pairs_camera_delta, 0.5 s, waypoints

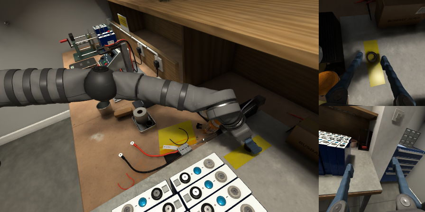R 19 571 -105, 97 -16 19, 23 27 -93, 124. L 321 124 563, 64 51 58, 16 65 -74, 60. Camera 1359, -13 -73 -67

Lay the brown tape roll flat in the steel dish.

R: position x=+0 y=+0 z=+0 | L: position x=+16 y=+9 z=+10 rotation rx=+0.3 ry=+0.7 rz=+0.0
